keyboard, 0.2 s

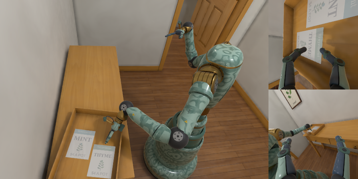R 296 493 933, -67 7 -74, -67 36 65, 83, tips 0 -50 96, 0 49 97. L -36 730 362, -44 66 -61, 4 69 72, 26, tips 0 18 97, 0 -18 97. Camera 779, 9 72 69, 99 -12 0

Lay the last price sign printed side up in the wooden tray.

L> d4 r38 s6 i1 z29 thumb 0 13 1 index 0 -12 1
